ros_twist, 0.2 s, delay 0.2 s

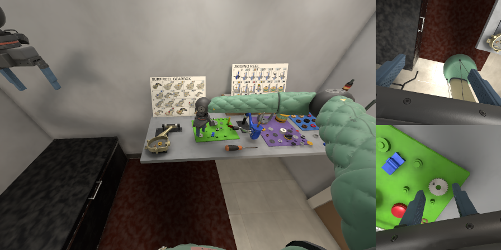R 723 -130 841, 0 0 -100, -70 71 0, 48. L 602 499 1233, 0 0 -100, 0 -100 0, 110. Base. Head -4 41. Camera 128 -4 1433, 75 -5 -66, -7 -100 0

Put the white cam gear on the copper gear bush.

right_twist: {linear: {x: -0.001, y: -0.002, z: -0.049}, angular: {x: 0.00, y: 0.00, z: 0.09}}
right_gripper: {position: 0.048}
left_twist: {linear: {x: 0.002, y: 0.000, z: -0.001}, angular: {x: 0.00, y: 0.00, z: 0.00}}
left_gripper: {position: 0.110}
cmd_vel: {linear: {x: 0.000, y: 0.000}, angular: {z: 0.00}}
head: {pan: 0.00, tilt: 0.00}
